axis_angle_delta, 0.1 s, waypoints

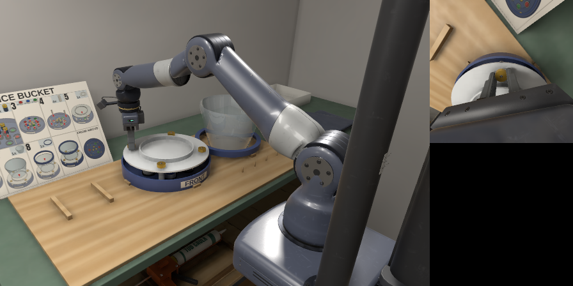R 694 96 97, 0 1 -100, 89 -45 0, 24. Base. Camera -206 607 583, 64 -64 -42, -69 -72 4

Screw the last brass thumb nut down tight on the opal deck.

position: 0.0 0.0 0.0; rotation: -0.01 0.01 -1.00 48.5; gripper: 0.0
base: 0.1 -0.1 0.0
